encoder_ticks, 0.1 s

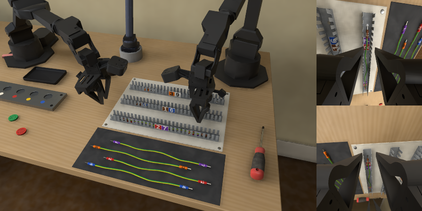R joints 54 48 44 6 81 -31, 387 20 74, -1 17 -99, -99 10 3, 26. L joints 24 7 112 -3 51 -71, 420 318 70, 17 -3 -98, 98 -11 17, 21. Camera 941 306 566, -74 -15 -66, -18 98 -2
2665,2591,2549,2119,2967,1698,26,2323,2125,3327,2010,2631,1244,21

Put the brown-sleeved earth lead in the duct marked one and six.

2664,2592,2574,2120,2942,1691,26,2323,2137,3339,2011,2605,1240,21
